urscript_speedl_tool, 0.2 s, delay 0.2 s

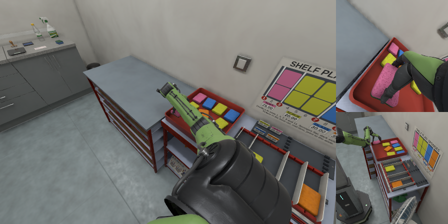R 78 609 635, 8 100 -6, 69 -1 72, 96, tips 15 -10 123, 21 100 126, 4 103 125, -12 98 121. Base. Head -49 46. Camera 715, 0 72 70, 100 0 0

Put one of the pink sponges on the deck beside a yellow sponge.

speedl(in_tool([-0.015, 0.001, -0.008, 0.01, 0.02, -0.01]), a=5)
rq_move(4)
set_thumb([0.000, 0.000, 0.000])
set_index([0.000, 0.000, 0.000])
set_middle([0.000, 0.000, 0.000])
set_ring([0.000, 0.000, 0.000])
set_base([-0.212, 0.003, -0.14])
set_head([0.00, 0.00])
